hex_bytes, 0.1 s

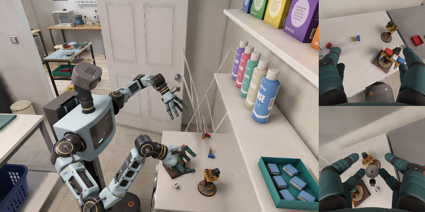R 118 651 568, 81 57 12, -15 39 -91, 47, tips 19 -32 131, 19 32 131, -19 22 134, -19 -21 133. L 106 655 951, 55 69 -47, -47 -20 -86, 112, tips 19 66 131, 19 -66 131, -19 -66 131, -19 66 131. Base. Camera 958, -1 54 84, 100 1 0

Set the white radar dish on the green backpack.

80080080080080080092880080080080080080080080080080080080080080080080080080000080080080080080080080080080080080080081A7DE7D2
